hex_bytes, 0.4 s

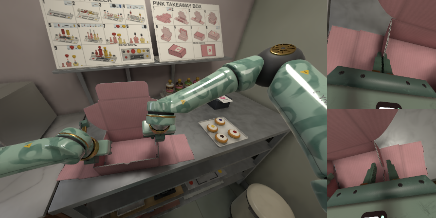R -26 363 318, -10 90 42, 99 3 16, 30. L -249 411 276, -7 86 51, 99 -1 16, 3. Base. Head -18 35. Camera 443, 0 57 82, 100 0 0

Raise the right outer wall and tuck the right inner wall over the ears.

853B086CD9D8776A97CCB800800800800800800F5C800800800800800
